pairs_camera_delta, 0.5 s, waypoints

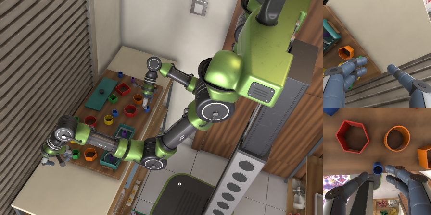R -77 -21 1661, -10 63 77, 27 -72 63, 34, tips 0 -26 145, 12 25 147, -12 25 147. L -422 216 1300, -9 50 86, -86 40 -32, 42, tips 0 30 145, 12 -29 147, -12 -29 147. Base. Camera 2162, 11 -65 -75

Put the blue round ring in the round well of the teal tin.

R: position x=+0 y=+10 z=+13 rotation rx=+0.2 ry=-0.4 rz=+0.4 grip=-1 thumb thumb_x=+0 thumb_y=+0 thumb_z=+0 index index_x=+0 index_y=+0 index_z=+0 middle middle_x=+0 middle_y=-1 middle_z=+0 | L: position x=+0 y=+0 z=+0 rotation rx=-0.1 ry=+0.0 rz=+0.0 grip=+1 thumb thumb_x=+0 thumb_y=+1 thumb_z=+1 index index_x=+0 index_y=+0 index_z=+0 middle middle_x=+0 middle_y=+0 middle_z=+0 | base forward=+0 left=+0 turn_left=+0.0
